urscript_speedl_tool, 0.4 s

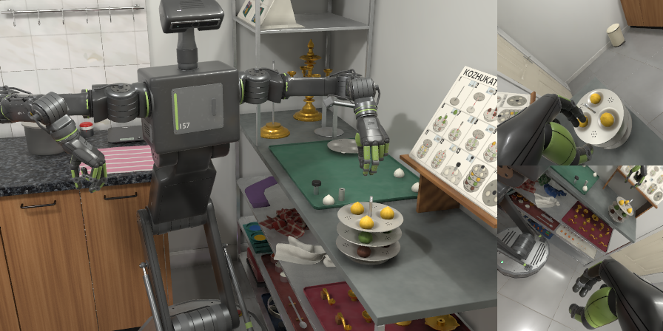R -428 577 1312, -23 97 -3, 96 23 16, 18, tips 15 31 124, 23 63 126, 6 63 125, -10 40 66, -21 39 60. L 315 579 1418, 1 100 -4, -12 4 99, 36, tips 15 -21 124, 24 -72 125, 6 -72 125, -10 -41 66, -22 -39 60. Base. Camera 800, 0 37 93, 100 1 0

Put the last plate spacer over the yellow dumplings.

speedl(in_tool([0.001, 0.000, 0.000, 0.00, 0.00, 0.00]), a=5) # right
rq_move(209) # right
set_thumb([0.000, 0.000, 0.000]) # right
set_index([0.000, 0.000, 0.000]) # right
set_middle([0.000, 0.000, 0.000]) # right
set_ring([0.000, 0.000, 0.000]) # right
set_little([0.000, 0.000, 0.000]) # right
speedl(in_tool([-0.030, 0.221, 0.013, 0.01, 0.00, 0.28]), a=5) # left
rq_move(160) # left
set_thumb([0.000, 0.000, 0.000]) # left
set_index([0.000, 0.000, 0.000]) # left
set_middle([0.000, 0.000, 0.000]) # left
set_ring([0.000, 0.000, 0.000]) # left
set_little([0.000, 0.000, 0.000]) # left
set_base([0.000, 0.000, 0.000])
